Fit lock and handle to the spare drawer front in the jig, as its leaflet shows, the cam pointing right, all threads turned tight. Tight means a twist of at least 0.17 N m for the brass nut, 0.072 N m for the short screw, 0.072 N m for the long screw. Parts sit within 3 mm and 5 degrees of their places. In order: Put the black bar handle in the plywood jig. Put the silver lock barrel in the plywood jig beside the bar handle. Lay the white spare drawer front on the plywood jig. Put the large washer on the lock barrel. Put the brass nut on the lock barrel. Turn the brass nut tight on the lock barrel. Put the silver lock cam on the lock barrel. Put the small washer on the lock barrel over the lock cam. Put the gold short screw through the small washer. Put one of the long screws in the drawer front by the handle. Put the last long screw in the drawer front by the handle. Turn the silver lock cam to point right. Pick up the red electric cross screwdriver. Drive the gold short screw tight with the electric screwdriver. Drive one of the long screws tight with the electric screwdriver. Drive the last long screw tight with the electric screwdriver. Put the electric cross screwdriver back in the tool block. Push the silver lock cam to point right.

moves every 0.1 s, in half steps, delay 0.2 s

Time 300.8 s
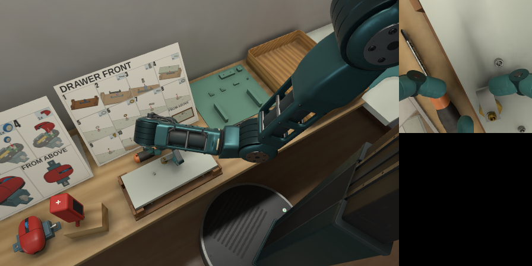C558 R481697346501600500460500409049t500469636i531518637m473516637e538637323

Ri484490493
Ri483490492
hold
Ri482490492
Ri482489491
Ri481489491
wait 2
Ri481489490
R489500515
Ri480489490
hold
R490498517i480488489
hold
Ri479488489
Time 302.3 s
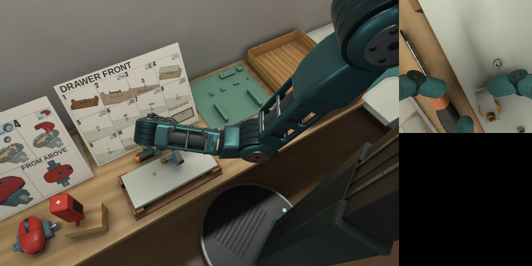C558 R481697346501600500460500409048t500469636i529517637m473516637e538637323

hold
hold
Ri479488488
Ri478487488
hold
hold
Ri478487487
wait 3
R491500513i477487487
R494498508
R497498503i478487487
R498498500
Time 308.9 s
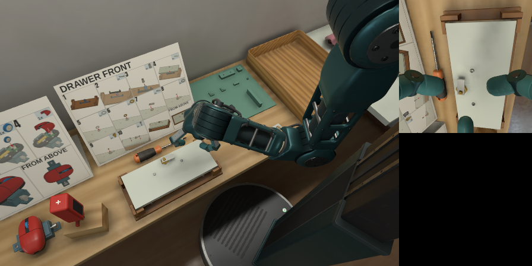C558 R500670342480598507493506400051t500466638i529517638m471517639e572639320

hold
hold
hold
hold
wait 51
done
